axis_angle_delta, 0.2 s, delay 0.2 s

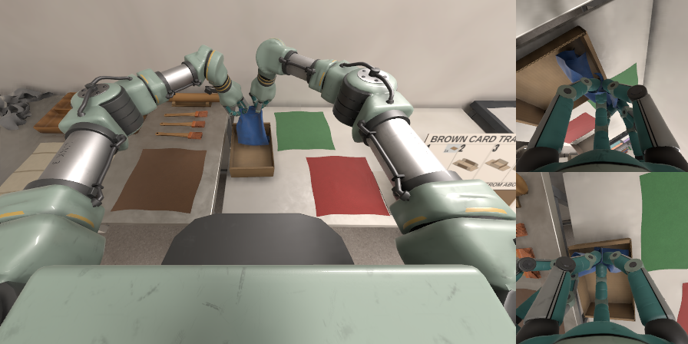R 711 -3 967, 33 15 -93, -57 -76 -32, 2, tips 0 -9 146, 5 5 147, -10 4 145. L 697 68 958, 32 -29 -90, 94 19 27, 3, tips 0 9 147, 9 -5 147, -7 -6 147. Base. Head 0 57. Camera 99 1 1419, 54 0 -84, 0 -100 0

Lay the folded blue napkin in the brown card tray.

right position: -4.3 -0.5 -1.0; rotation: -0.49 -0.79 -0.37 5.9; gripper: 0.0; thumb: 0.0 1.3 -0.7; index: -1.7 -1.2 -1.2; middle: 1.5 -0.6 -0.9
left position: -4.3 -0.4 -1.0; rotation: -0.28 -0.91 0.31 5.4; gripper: 0.2; thumb: 0.0 -1.5 -0.8; index: -1.8 1.0 -1.2; middle: 1.6 1.1 -1.1
base: 0.0 0.0 0.0
